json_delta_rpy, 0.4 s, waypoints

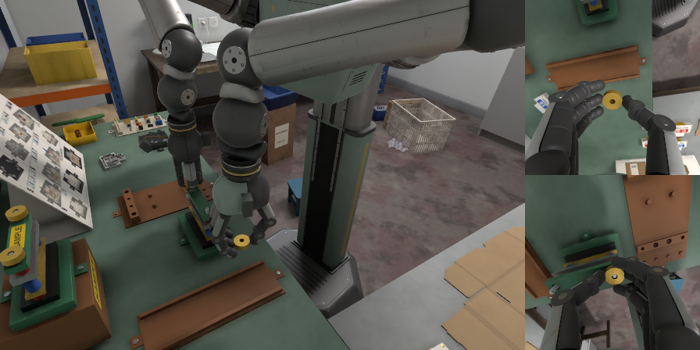R 470 -13 138, -1 -4 -100, -40 -92 5, 23, tips 0 -18 144, 23 8 143, 0 23 147, -23 7 143. L 515 246 178, 3 -1 -100, -88 47 -3, 26, tips 0 22 145, 23 -20 147, 0 -21 147, -23 -20 147. Base. Camera 750 564 600, -54 -61 -58, -75 66 0

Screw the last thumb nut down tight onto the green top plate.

{"right": {"position": {"x": -1.4, "y": -2.6, "z": -0.6}, "rotation": {"roll": 0.3, "pitch": -0.1, "yaw": -55.5}, "grip": 0.07, "thumb": {"thumb_x": 0.0, "thumb_y": 9.3, "thumb_z": -3.1}, "index": {"index_x": 0.0, "index_y": 4.8, "index_z": 2.0}, "middle": {"middle_x": 0.0, "middle_y": -15.7, "middle_z": -4.0}, "ring": {"ring_x": 0.0, "ring_y": 3.6, "ring_z": 1.7}}, "left": {"position": {"x": -0.5, "y": -0.1, "z": 0.2}, "grip": 0.17, "thumb": {"thumb_x": 0.0, "thumb_y": -1.1, "thumb_z": -0.5}, "index": {"index_x": 0.0, "index_y": 0.6, "index_z": 0.1}, "middle": {"middle_x": 0.0, "middle_y": 2.4, "middle_z": -1.0}, "ring": {"ring_x": 0.0, "ring_y": -0.1, "ring_z": 0.0}}, "base": {"forward": -0.3, "left": -0.2, "turn_left": 0.0}}
